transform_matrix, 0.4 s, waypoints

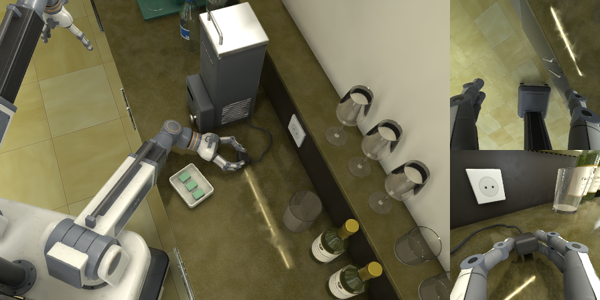R 500 -470 35, 5 -96 -29, -100 -5 2, 31, tips 0 -24 145, 12 23 146, -12 25 146. L 683 170 190, 0 0 -100, 0 -100 0, 126, tips 0 75 145, 12 -74 147, -12 -74 147. Camera -89 -504 1253, 44 7 -89, 24 -97 5
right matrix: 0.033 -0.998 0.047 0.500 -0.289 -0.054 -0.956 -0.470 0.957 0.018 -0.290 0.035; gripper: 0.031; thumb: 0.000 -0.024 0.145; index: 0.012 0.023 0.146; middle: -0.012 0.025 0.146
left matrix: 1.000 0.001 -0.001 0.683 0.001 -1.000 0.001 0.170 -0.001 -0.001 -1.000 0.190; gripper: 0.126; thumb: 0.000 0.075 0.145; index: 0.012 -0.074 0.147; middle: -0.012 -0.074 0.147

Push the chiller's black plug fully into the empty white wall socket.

right matrix: 0.068 -0.996 0.050 0.500 -0.291 -0.067 -0.954 -0.470 0.954 0.050 -0.295 0.033; gripper: 0.017; thumb: 0.000 -0.008 0.140; index: 0.012 0.011 0.142; middle: -0.012 0.013 0.142
